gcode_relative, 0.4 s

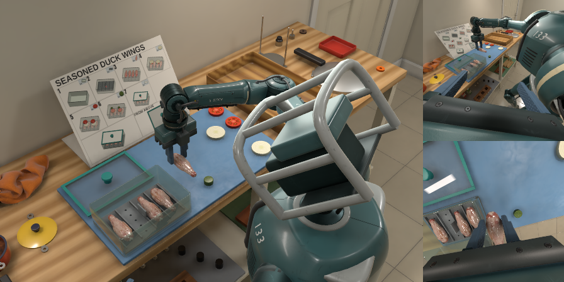R 474 -271 998, 1 0 -100, -47 -88 0, 35. L 236 238 1191, 19 -90 -39, -97 -10 -24, 110. Base. Camera -9 576 1921, 30 -68 -66, -91 -41 0

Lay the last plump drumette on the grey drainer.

T1 G91 G1 X35.8 Y75.6 Z5.8 A-0.2 B0.2 C2.6 S32.0
